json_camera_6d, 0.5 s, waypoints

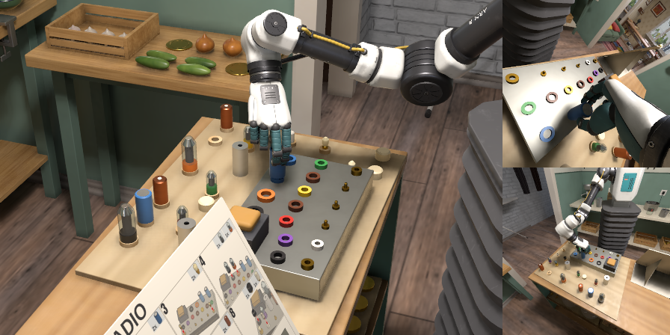R 49 -27 1464, -1 85 53, 15 53 -84, 28, tips 15 25 124, 23 69 125, 6 67 125, -10 41 66, -21 39 59. Base. Camera 882, 0 -85 -53
{"arm": {"position": [0.049, -0.027, 1.464], "rotation": [0.989, -0.072, 0.128, 0.147, 0.528, -0.836], "gripper": 0.028, "thumb": [0.015, 0.025, 0.124], "index": [0.023, 0.069, 0.125], "middle": [0.006, 0.067, 0.125], "ring": [-0.010, 0.041, 0.066], "little": [-0.021, 0.039, 0.059]}, "base": [0.000, 0.000, 0.000]}

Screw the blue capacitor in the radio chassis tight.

{"arm": {"position": [0.050, -0.028, 1.464], "rotation": [0.988, -0.081, 0.128, 0.151, 0.528, -0.836], "gripper": 0.010, "thumb": [0.016, 0.039, 0.121], "index": [0.023, 0.061, 0.124], "middle": [0.005, 0.059, 0.123], "ring": [-0.010, 0.041, 0.063], "little": [-0.021, 0.039, 0.056]}, "base": [0.001, 0.000, -0.001]}
